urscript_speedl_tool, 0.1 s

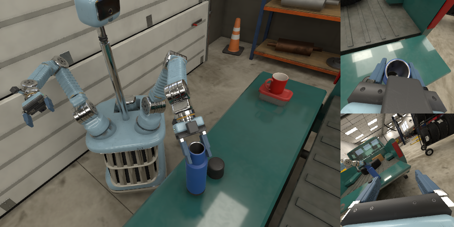R -587 579 639, 57 7 -82, -79 32 -52, 94. L 58 569 399, 27 64 -72, -94 1 -35, 59. Camera 815, -4 68 73, 100 6 0

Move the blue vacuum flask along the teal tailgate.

speedl(in_tool([0.000, 0.000, 0.000, 0.00, 0.00, 0.00]), a=5) # right
rq_move(0) # right
speedl(in_tool([-0.067, 0.119, -0.070, -0.15, 0.01, 0.16]), a=5) # left
rq_move(124) # left
